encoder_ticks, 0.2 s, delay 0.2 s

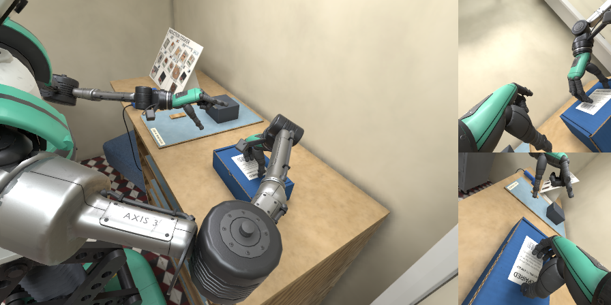R joints 79 47 -77 86 101 -57 -50, 559 -129 888, 11 0 -99, 20 98 2, 61, tips 16 4 124, 21 80 125, 4 81 125, -13 82 121, -27 84 109. L joints 30 51 -44 127 -12 -32 63, 527 64 972, 66 -35 -66, -59 31 -75, 72, tips 15 12 123, 16 -105 124, 6 -44 74, -10 -40 66, -21 -39 60. Torso joints 241. Base. Camera 148 -528 1366, 49 62 -61, 82 -57 7
2942,2578,1177,3028,3194,1394,1484,61,16,4,124,21,80,125,4,81,125,-13,82,121,-27,84,109,2384,2626,1551,3494,1917,1685,2760,72,15,12,123,16,-105,124,6,-44,74,-10,-40,66,-21,-39,60,241,0,0,2048

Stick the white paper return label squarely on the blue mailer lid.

2939,2562,1172,3017,3187,1398,1488,80,15,0,124,21,104,123,4,89,125,-13,90,122,-27,90,109,2387,2624,1549,3492,1919,1685,2759,72,16,12,123,16,-106,124,6,-44,74,-10,-40,66,-21,-39,60,241,0,0,2048
